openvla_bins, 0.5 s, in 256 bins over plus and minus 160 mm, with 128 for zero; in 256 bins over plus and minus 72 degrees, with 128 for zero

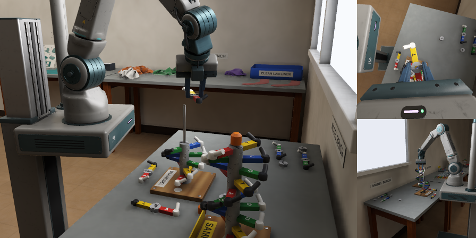R 47 -77 941, -2 72 70, 100 -2 4, 28. Base. Camera 1253, -1 -96 -28

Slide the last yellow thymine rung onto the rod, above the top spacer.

107 135 107 128 172 140 0 128 128 128
